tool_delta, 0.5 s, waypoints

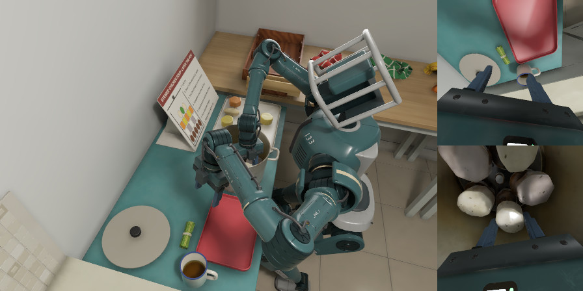R 136 886 716, 7 98 -17, 92 0 38, 54. L -15 748 503, -13 98 -12, 63 -1 -77, 74. Base. Camera 985, 2 73 69, 100 -3 0

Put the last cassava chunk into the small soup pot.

R505499523500500500512 L500500500500500500500 B499500500
